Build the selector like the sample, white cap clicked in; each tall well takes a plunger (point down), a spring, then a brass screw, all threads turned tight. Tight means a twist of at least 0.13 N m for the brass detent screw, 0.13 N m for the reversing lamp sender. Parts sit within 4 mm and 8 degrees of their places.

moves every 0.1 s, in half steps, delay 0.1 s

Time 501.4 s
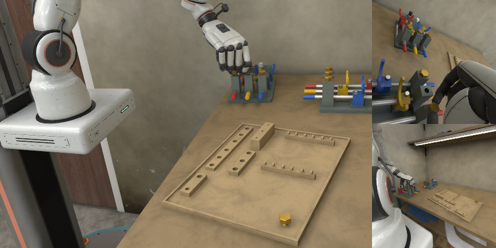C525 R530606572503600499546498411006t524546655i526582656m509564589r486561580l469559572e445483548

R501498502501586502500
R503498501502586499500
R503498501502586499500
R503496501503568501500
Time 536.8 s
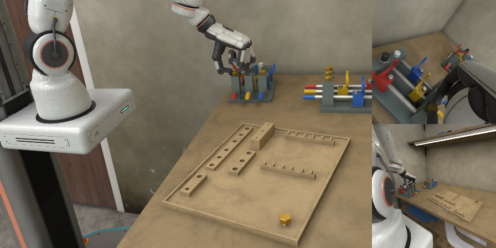C525 R531606572500600501597500477005t524546655i526582657m509562591r486559581l469559573e433471532

R499496498498584501500
R497496499498586501500m500501499r500502499
R500496500498586501500
R500496500498584501500
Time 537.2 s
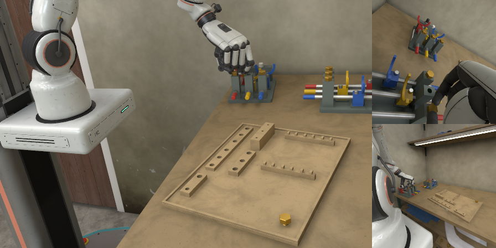C525 R530606572501600501556500417006t524546655i526581657m509564589r486561580l469559572e440478543

R501496502500584500500
R503498501500586500500
R503496501501586502500
R503498501501580502500
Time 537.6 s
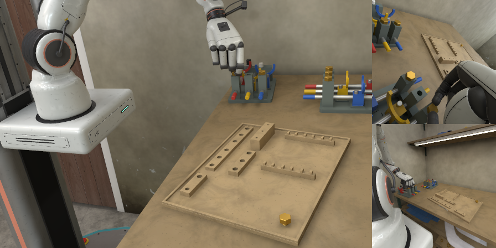C525 R529606572501600500502500400005t522546655i525582658m509564589r486561580l469559572e452489551

R503498501503568501500
R503498501503554501500
R503498501503546503500
R503498501503536501500
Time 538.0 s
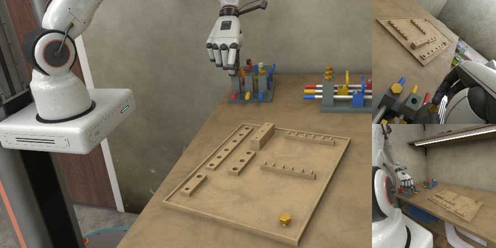C525 R530605573501600499459500409006t518547655i525583658m509564589r486561580l469559572e460498552

R501500502503530501500t511525486
R498500501503522501500
R498500501503512501500
hold
